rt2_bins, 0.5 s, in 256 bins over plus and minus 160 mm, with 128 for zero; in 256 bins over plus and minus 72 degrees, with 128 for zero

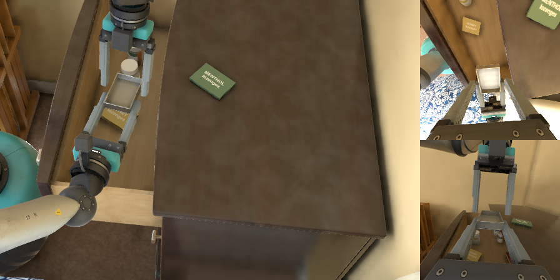R 411 -23 276, 17 99 0, 99 -17 -1, 52. L 417 3 306, -5 -26 -97, 98 -18 0, 68. Camera 555 -644 1112, 3 56 -83, 99 7 9

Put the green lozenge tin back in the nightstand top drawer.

0 128 128 128 128 128 128 118 128 128 118 128 128 128 166
